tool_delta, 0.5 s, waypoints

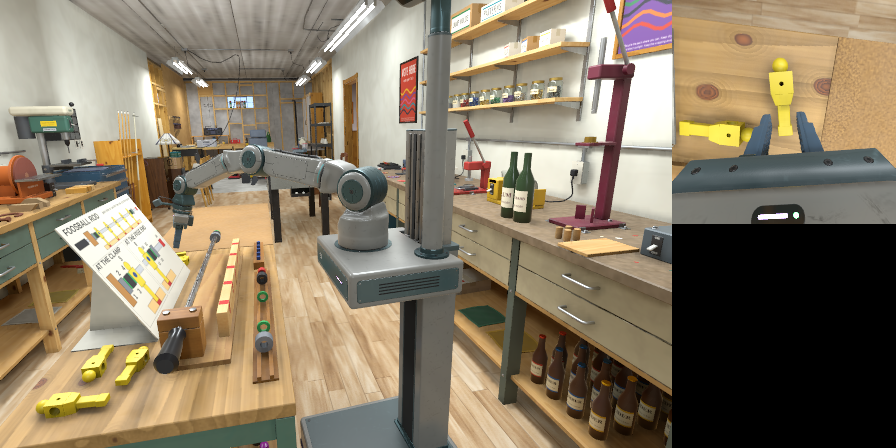R -614 412 1367, -25 97 -8, -39 -2 92, 31. Base. Camera 457, -1 25 97, 100 3 0

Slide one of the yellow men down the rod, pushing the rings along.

R493498537491500499499 B500500500
